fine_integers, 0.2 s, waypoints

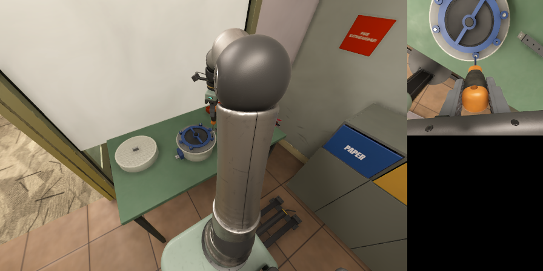R 449 -204 302, 0 0 -100, 63 -78 0, 31. Base. Camera 1 110 723, 59 -34 -73, -50 -86 0
44859,-20352,30180,29631,10430,-13,3090,0,0,0

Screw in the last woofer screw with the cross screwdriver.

44895,-20489,30180,25998,17629,-11,2152,1,-9,0
